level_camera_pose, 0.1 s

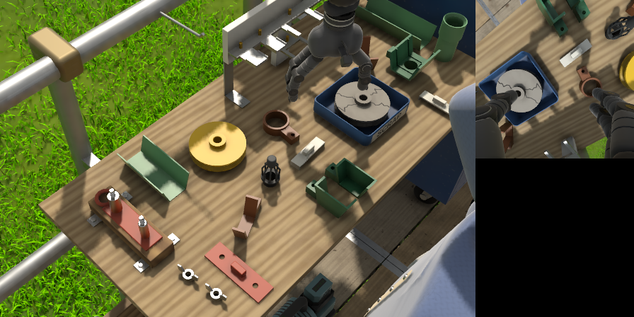R 199 945 949, 0 100 1, -99 0 -13, 137, tips 0 -81 177, 15 79 178, -15 79 179. Camera 1066, 0 79 62, 100 0 0
R550736487500600501401500487137t500500500i500500500m500500500

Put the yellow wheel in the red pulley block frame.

R537736482499600500402499482141t500498500i500502500m500502500
